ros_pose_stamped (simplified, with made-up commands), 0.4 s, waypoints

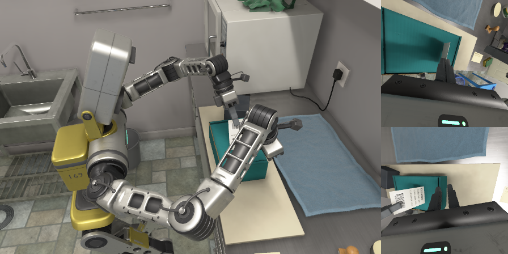R 545 -205 1118, 31 25 -92, 14 -97 -21, 16. L 498 -41 1117, 22 -43 -87, -8 -90 43, 0. Base. Camera 225 -728 1746, 12 74 -66, 98 -21 -6
right_pose: {position: {x: 0.5449, y: -0.2054, z: 1.1179}, orientation: {x: -0.978, y: -0.054, z: -0.164, w: 0.117}}
right_gripper: {position: 0.0158}
left_pose: {position: {x: 0.4978, y: -0.0411, z: 1.1173}, orientation: {x: 0.968, y: -0.014, z: 0.119, w: 0.222}}
left_gripper: {position: 0.0000}
base: {forward: 0.0000, left: 0.0000, turn_left: 0.000}

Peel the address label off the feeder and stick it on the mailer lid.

right_pose: {position: {x: 0.5451, y: -0.2054, z: 1.1182}, orientation: {x: -0.978, y: -0.054, z: -0.164, w: 0.117}}
left_pose: {position: {x: 0.4993, y: -0.0247, z: 1.0941}, orientation: {x: 0.987, y: -0.034, z: 0.128, w: 0.088}}
left_gripper: {position: 0.0004}
